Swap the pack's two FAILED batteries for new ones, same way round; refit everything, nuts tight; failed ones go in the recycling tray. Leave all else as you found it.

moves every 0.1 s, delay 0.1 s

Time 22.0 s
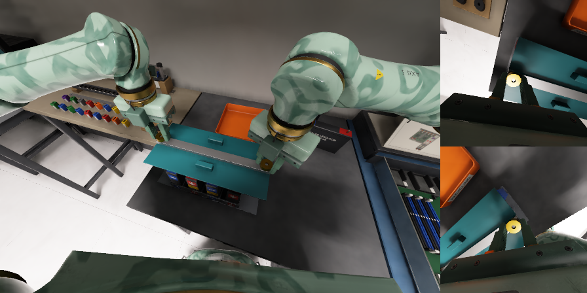C553 R528580296500600499581500441029e599537296 L458579319500600500599500490028e391537296 E504553

R500500500500446500500 L500500499500446500500
R500500500500445500500 L500500499500446499500
R500500500500445500500 L500500499500446499500
R500500500500444500500 L500500499500445500500
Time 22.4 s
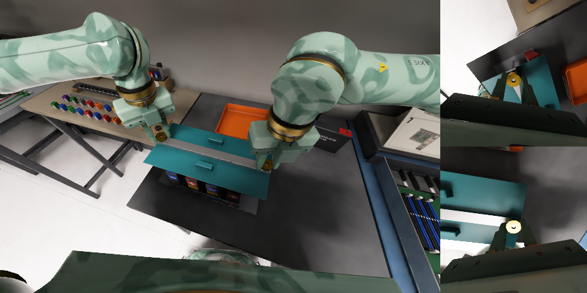C553 R528580296500600499598500518029e600530295 L458579319500600500577500564028e391530295 E504553

R500500500500444500500 L500500499500445500500
R500500500500445500500 L500500499500447500500
R500500500500445500500 L500500499500446500500
R500500500500445501500 L500500499500445500500
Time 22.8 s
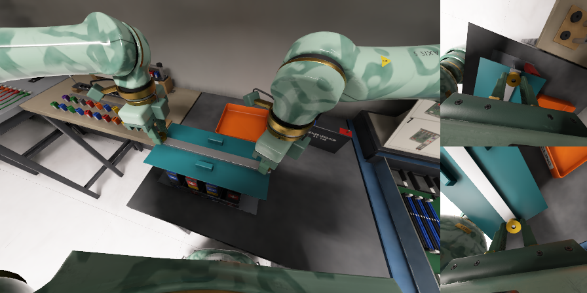C553 R528580296501600499554500584029e600525294 L458579319499600500507500600027e391523294 E504553

R500500500500445501500 L500500499500446500500e501489498
R500500500500444500500 L500501499501446500500
R500500500500445500500 L500501499501446500500
R500500500500445500500 L500501499500446500500
